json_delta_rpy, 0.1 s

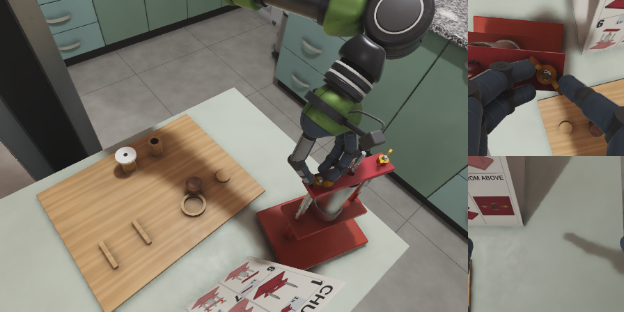R 526 -386 228, 57 -5 -82, -9 -100 1, 126, tips 0 -75 146, 12 74 147, -12 74 147. L 692 178 274, 24 -12 -96, -46 -89 -1, 19, tips 0 19 146, 12 -18 147, -12 -16 146. Base. Camera 738 -138 677, -34 49 -80, 76 65 8

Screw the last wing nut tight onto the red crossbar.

{"left": {"position": {"x": 0.3, "y": 0.6, "z": -0.2}, "rotation": {"roll": -0.1, "pitch": -0.1, "yaw": -3.1}, "grip": 0.04}}
